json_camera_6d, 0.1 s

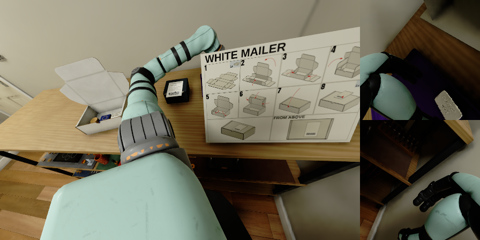R 395 393 187, 17 64 75, 39 -74 54, 37, tips 13 14 105, 18 64 106, 4 64 105. L 226 -190 559, 21 62 75, -97 1 26, 69, tips 13 2 105, 18 -80 106, 4 -80 105. Base. Head 69 46. Camera 1275, -21 -62 -76
{"right": {"position": [0.395, 0.393, 0.187], "rotation": [-0.905, -0.205, 0.373, 0.392, -0.743, 0.542], "gripper": 0.037, "thumb": [0.013, 0.014, 0.105], "index": [0.018, 0.064, 0.106], "middle": [0.004, 0.064, 0.105]}, "left": {"position": [0.226, -0.190, 0.559], "rotation": [-0.157, 0.782, -0.604, -0.966, 0.007, 0.260], "gripper": 0.069, "thumb": [0.013, 0.002, 0.105], "index": [0.018, -0.080, 0.106], "middle": [0.004, -0.080, 0.105]}, "base": [0.000, 0.000, 0.000], "head": [1.200, 0.801]}

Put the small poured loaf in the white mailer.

{"right": {"position": [0.395, 0.393, 0.187], "rotation": [-0.905, -0.205, 0.373, 0.392, -0.743, 0.542], "gripper": 0.037, "thumb": [0.013, 0.015, 0.105], "index": [0.018, 0.064, 0.105], "middle": [0.004, 0.064, 0.105]}, "left": {"position": [0.227, -0.190, 0.559], "rotation": [-0.155, 0.786, -0.599, -0.965, 0.010, 0.263], "gripper": 0.069, "thumb": [0.012, 0.002, 0.105], "index": [0.018, -0.080, 0.106], "middle": [0.004, -0.080, 0.105]}, "base": [0.000, 0.000, 0.000], "head": [1.199, 0.801]}
